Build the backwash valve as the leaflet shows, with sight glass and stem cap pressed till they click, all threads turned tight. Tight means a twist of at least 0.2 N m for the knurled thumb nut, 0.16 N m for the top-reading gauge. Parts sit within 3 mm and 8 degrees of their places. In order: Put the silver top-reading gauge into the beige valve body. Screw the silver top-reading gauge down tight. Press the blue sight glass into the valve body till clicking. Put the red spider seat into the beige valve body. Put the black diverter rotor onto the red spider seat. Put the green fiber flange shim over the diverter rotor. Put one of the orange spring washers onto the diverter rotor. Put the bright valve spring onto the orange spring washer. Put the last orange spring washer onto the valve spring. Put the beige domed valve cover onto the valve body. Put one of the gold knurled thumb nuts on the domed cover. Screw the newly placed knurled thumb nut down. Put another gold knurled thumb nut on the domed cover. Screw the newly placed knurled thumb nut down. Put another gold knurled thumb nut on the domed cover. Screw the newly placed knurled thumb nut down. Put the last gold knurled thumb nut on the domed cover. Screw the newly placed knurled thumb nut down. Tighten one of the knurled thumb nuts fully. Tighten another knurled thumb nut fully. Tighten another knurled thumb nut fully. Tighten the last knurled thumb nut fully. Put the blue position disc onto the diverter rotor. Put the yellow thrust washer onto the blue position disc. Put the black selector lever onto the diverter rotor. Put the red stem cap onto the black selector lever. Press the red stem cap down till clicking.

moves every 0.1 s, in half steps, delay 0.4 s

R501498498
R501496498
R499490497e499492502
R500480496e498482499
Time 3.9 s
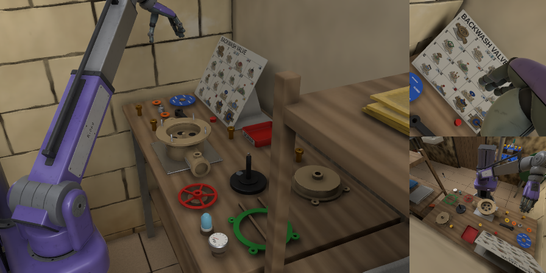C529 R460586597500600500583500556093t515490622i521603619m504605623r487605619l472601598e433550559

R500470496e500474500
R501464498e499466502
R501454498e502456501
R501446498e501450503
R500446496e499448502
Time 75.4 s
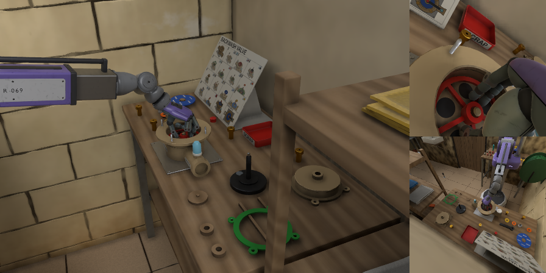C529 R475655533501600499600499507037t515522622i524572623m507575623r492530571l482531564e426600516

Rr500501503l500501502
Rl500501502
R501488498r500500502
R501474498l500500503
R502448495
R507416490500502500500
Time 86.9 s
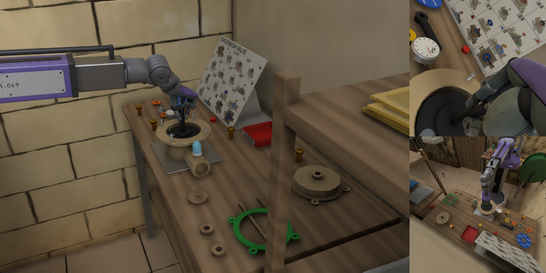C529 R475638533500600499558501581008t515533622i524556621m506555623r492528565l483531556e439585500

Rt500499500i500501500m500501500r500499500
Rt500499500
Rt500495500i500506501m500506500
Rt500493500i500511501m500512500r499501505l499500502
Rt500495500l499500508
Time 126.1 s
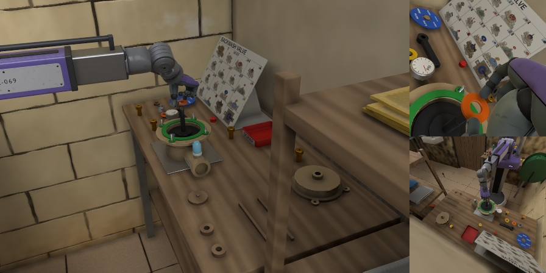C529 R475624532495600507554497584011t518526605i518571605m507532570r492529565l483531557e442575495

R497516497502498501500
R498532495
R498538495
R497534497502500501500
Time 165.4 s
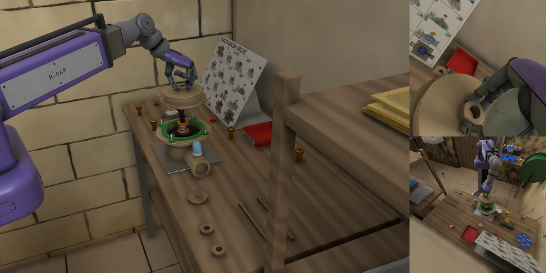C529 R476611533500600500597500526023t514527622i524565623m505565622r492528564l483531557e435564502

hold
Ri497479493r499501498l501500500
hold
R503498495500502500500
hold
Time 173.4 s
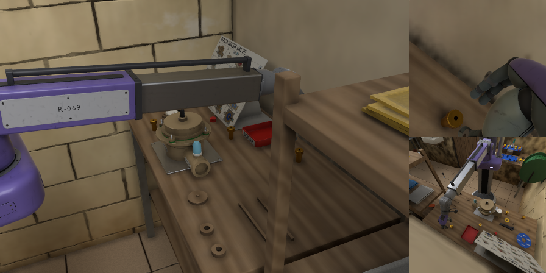C529 R572649512491600497593509536040t515520622i523575623m506575623r492532578l482532570e529594489

R497498501
hold
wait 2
R498510499t500502499m500499499
R498524499t501508498i500497500m500496499r500499498l501500499
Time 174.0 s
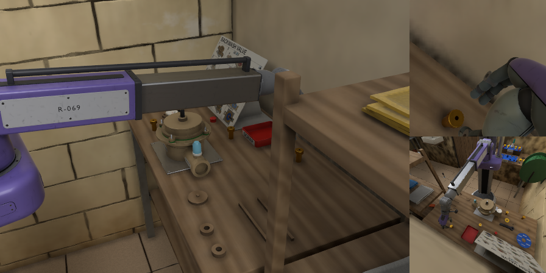C529 R571649512492600497593509536040t515520622i523575623m506575623r492532578l482532570e528594490

R498546499t500501500i500499500m500499500r499500500l500501500
R498558499t500504500i500498500m500498500r500500499
R498554499t499497501i501500500m500501501r500500501
R498536499
R500516500i500501500m500501500l501500501
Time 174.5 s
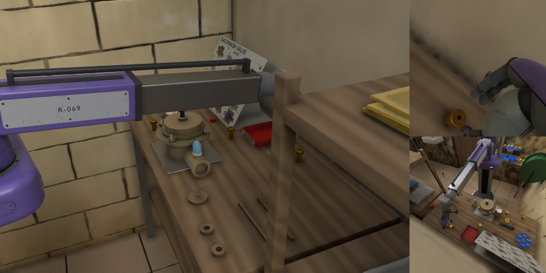C529 R571653512492600497593509536034t516524621i523574623m506573622r492531578l482532570e528598490

Rr500500499
R499498497r500500499
hold
R499498497
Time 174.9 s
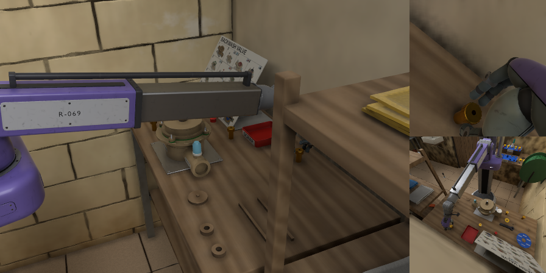C529 R571663513491600497593509536036t515522622i524573623m506574623r491531579l482533570e529606490

hold
Rt500502500i500499500m500499500
Rt500505500i500496500m500495500
Rt500505500
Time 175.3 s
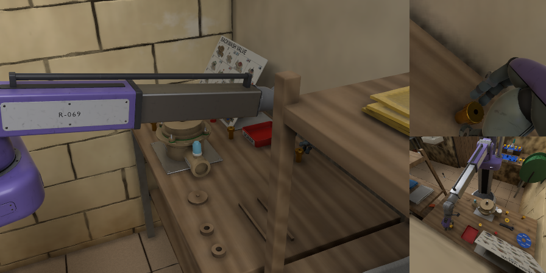C529 R571663513492600497593509536037t515522622i524574623m506574623r491531579l482532571e529606490

Rt500505500i500496500m500495500
Rt500504500i500496500m500495500
Rt500504500i500496500m500495500
Rt500500499i500496500m500495500
Rt500499500i500496500m500501500
Ri500495500m500501500
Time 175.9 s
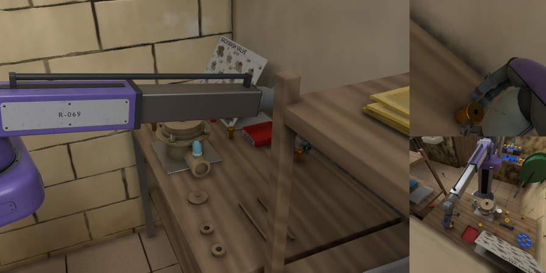C529 R571663513492600497593509536027t515527622i524569623m506568623r491531579l482532571e529606490

Ri500495500
Rt501506498i500499499m500497499
Rt501514496i499497499m500493498r500499496l501499497
Rt502520493i499493498m500490496l501499496
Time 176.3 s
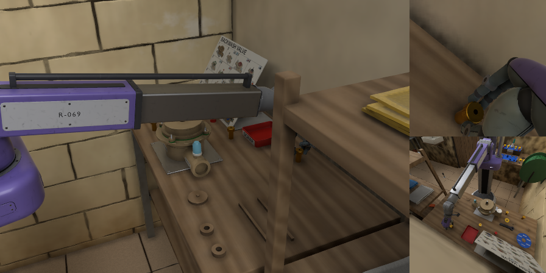C529 R571663513492600497593509536024t515526622i524565623m506565623r491531579l482532571e529606490

Ri498490497r500499496l502499496
R498494499t501511497i499492498m499494498r500499496l502499496
R494480499500496500500r500499496l502499496
R487464500500488500500r500499496l501499496
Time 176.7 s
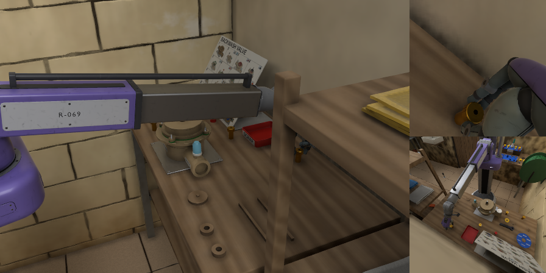C529 R571663513492600497593509536021t515529622i524565623m506564622r492531577l482532569e529606490

R461450504500462500500m500494498r500499496l501499496
R434442509500434500500t501513496r500499496
R415444513500416500500t501515495i499491498m500493497r500499496l500500498
R407450515500406500500t502516495m500492497r500499496l500500498
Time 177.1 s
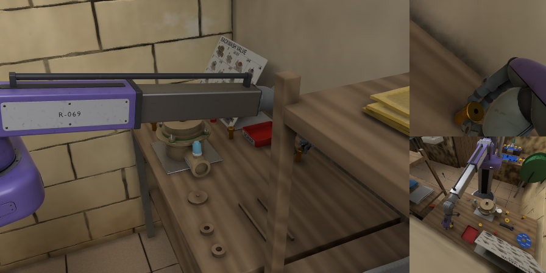C529 R571661513492600497592509538020t515529622i524564623m506564622r492530573l484530563e528603489

R406456514502404501500t502517494i498490498m500491497r500499496l500501499
R404460513502402501500r500500496l500501499
R404462513501404503500l500501499
R406464514501404503500
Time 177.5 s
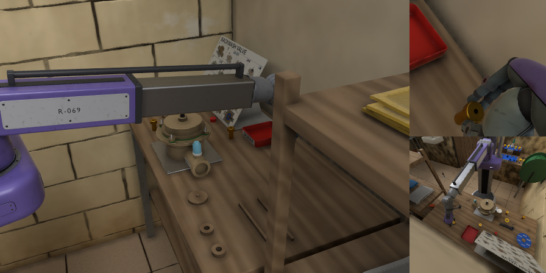C529 R557651515494600493566509575020t515529622i524564623m506564622r492529569l484530560e521594484

R406466512501404503500
R404468513501402503500t501517495r500500497
R404466513499402502500
R404466513499404502500
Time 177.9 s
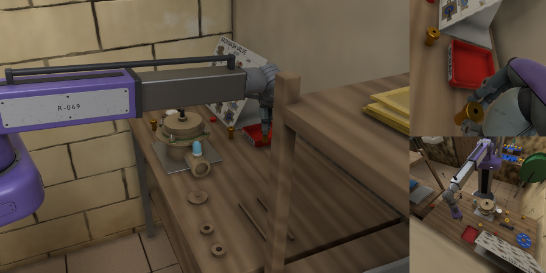C529 R538643518501600491504509599019t516529621i524564623m506563623r492528566l483531557e517587485

R405466511499404502500
R405468511498404504500
R411468512497408503500
R418472511497416501500
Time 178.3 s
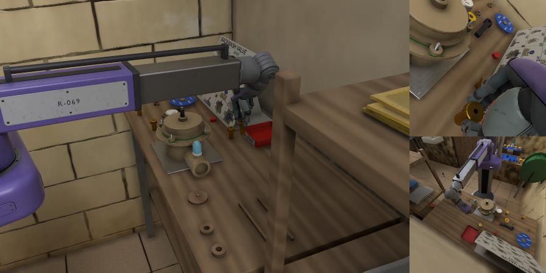C529 R519637521507600493441509580019t516529622i524564623m506563623r492528564l483531557e512582494

R438478506499436502500
R459484503499458502500
R480490500499478502500t500517494
R492494498
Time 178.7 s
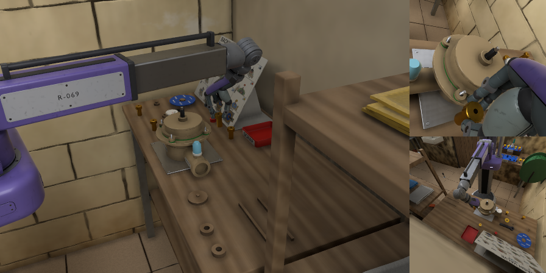C529 R501631524509600498404510528019t516529622i524564623m506563623r492528564l483531557e502577508

hold
hold
hold
hold
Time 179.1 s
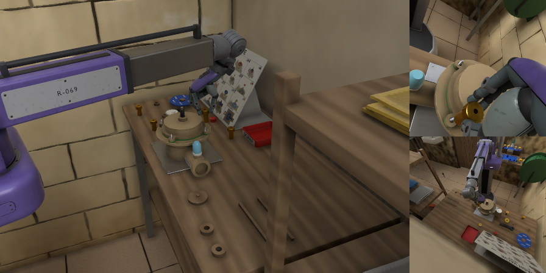C529 R494629525509600500400509501019t515529622i524564623m506563623r492528564l483531557e497575513

hold
R500498496
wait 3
R501508498499504506500
R503520499499508513500
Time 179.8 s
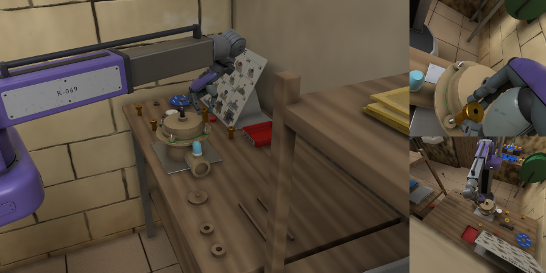C529 R494629525509600500400509502019t515529622i524564623m506563623r492528564l483531557e497576513

R503526497497508512500
R502524496
R499520497
R499516497
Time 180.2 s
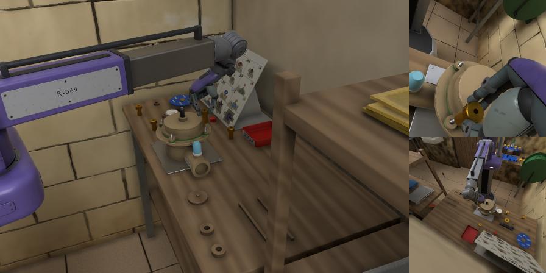C529 R494631525505600499400505504019t515529622i524564623m506563623r492528564l483531557e499578513

R499510497
hold
hold
R500498496501544498500
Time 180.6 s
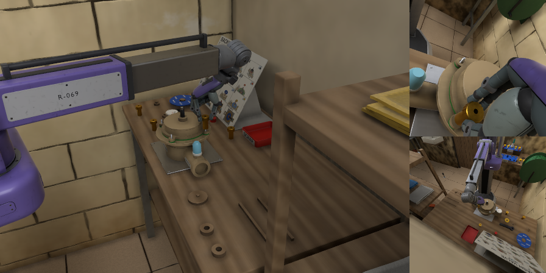C529 R494636525502600498400502506019t515529622i524564623m506563623r492528564l483531557e501583513

R499498497501590498500
R500498496501616498500
R499498497501618498500
R499498497501618498500
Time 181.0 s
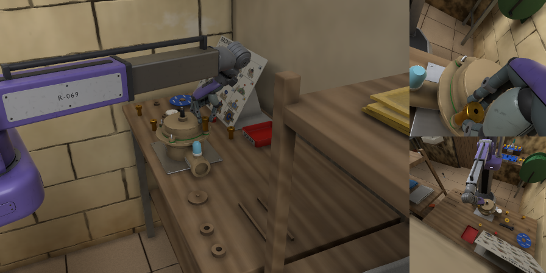C529 R494636525503600498401503515019t515530622i524564623m506564623r492528564l483531557e501584510

R499498497501618498500
R499498497501618498500
R499498497499618497500t502516495m500490496
R499498497499616497500
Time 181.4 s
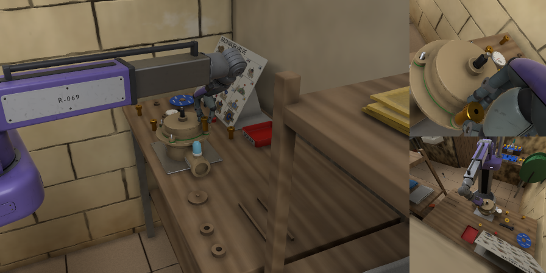C529 R494636525501600495443504582019t514530622i524564623m506564623r492528564l483531557e491583493

R499498497499616497500
R497498497498618499500
R497500497498618499500
R497498497498618499500
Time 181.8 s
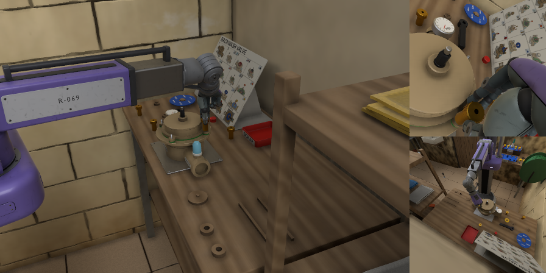C529 R494637525497600495521506598019t514530622i524564623m507564623r492528564l483531557e473583485

R497498497498616499500t503515494
R499498497498616499500
R499498497498618499500
R499498497497618501500
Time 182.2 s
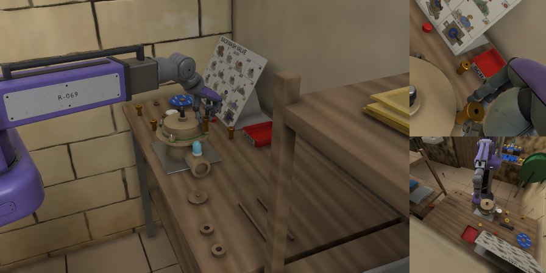C529 R494637525493600498586507551019t514530622i524564623m507565623r492528564l483531557e457582492

R499498497499618502500
R498498499499618502500
R498498499499618502500
R498498499498618504500
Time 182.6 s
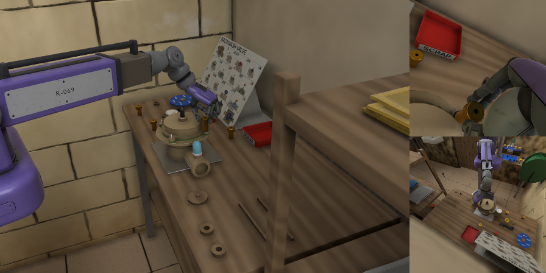C529 R494637525493600503596507472020t515529622i524564623m507564623r492528564l483531557e453582508

R498498499500618504500
R498498499501618503500
R498498499501610503500
R498498499499570502500
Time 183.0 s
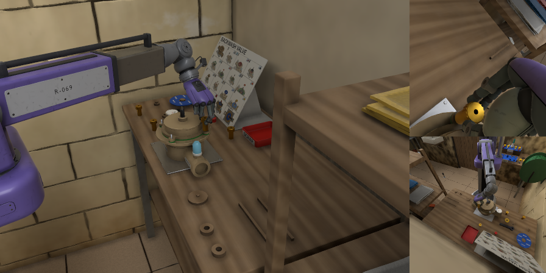C529 R494637525497600508545508411020t515529622i524563623m507563623r492528564l483531557e463582524

R500498500499528502500
hold
Rt503516495
R500498500502500501500
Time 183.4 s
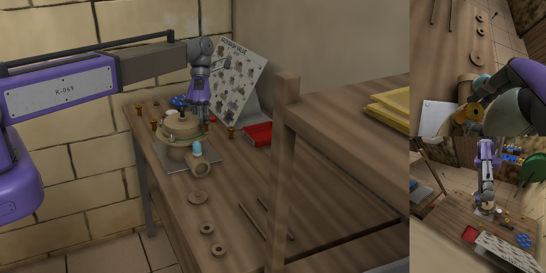C529 R494637525503600509477509403020t515529622i524563623m507564623r492528564l483531557e478582530

Rt502508498i499495499m499495498r500500499
Rt499500500i500499500m500501500r500500499
Ri500501500r499500500
Rt500499500r499500500
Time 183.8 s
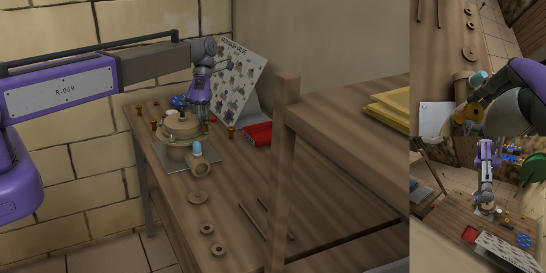C529 R494637525502600508474508404020t515529622i524563623m507564623r492528564l483531557e479583530

R499500497500474500500i500501500m500501500r500500499
R499500497502428501500t500498500r500500499
R501498498502394501500t500495500i500505500m500505500r500500501l500500501
R501498498501380498500i499507499m500506500r500501506l500500502
R499498497501376498500t500497500l500500509
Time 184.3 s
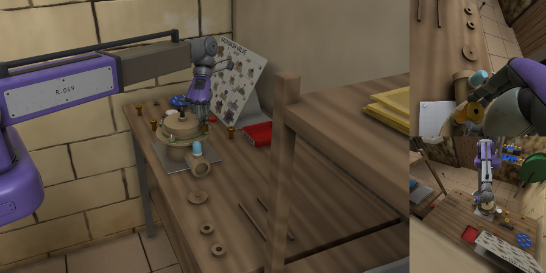C529 R494637525502600509480509402023t515528622i524566623m507566623r492528565l483531557e478582530

R499498497501376498500i500502499m500502500r499502510l500500506
R499498497501376498500r499502508l500501507
R499498497501378498500r499502505l500501505
R499498497501378498500r500501503l500501506
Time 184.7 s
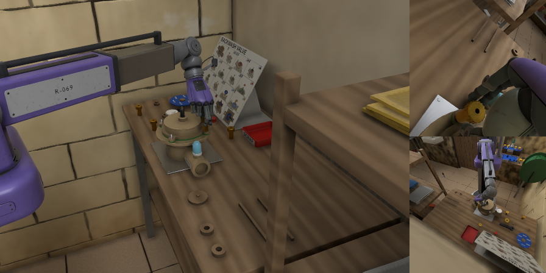C529 R494637525494600508555510417033t514523622i523572623m507572623r492529569l483531560e463582523

R501498498503378499500
R501498498503376499500
R501496498503376499500l500501502
R501496498503378499500
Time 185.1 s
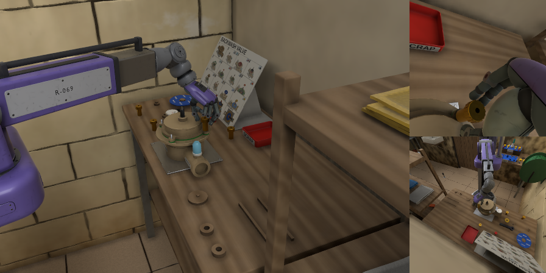C529 R494637525490599500599510487034t514523622i524572623m507572623r491531577l483531568e454582506

R501496498504378500500
R501498498504378500500
R501498498504376502500
R498496499502376501500
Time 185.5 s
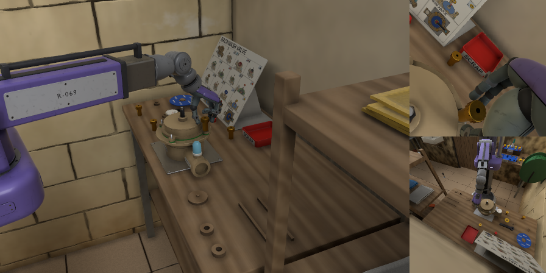C529 R494637525493599492574511566034t514523622i524572623m507572623r492531579l482532570e460582491

R498496499502376501500
R498498499501376503500
R499498497501376503500
R499498497501378503500
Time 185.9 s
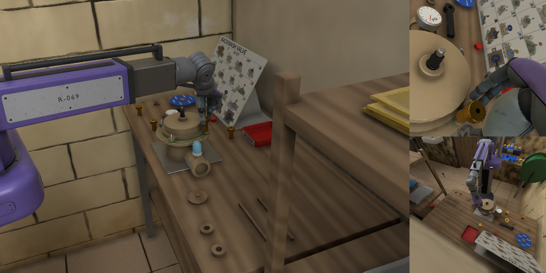C529 R494637525501599490499510599034t514523622i524572623m507572623r492531579l482532570e477582488

R499498497499376502500
R499498497497376501500
R499496497497376501500
R497496497498404504500
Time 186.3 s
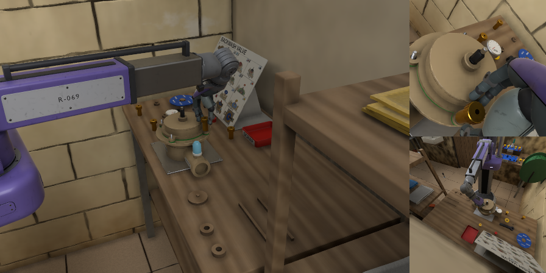C529 R494637525508600495424510564034t514523622i524572623m507572623r492531579l482532570e492583498

R499496497498448504500
R499498497
hold
hold
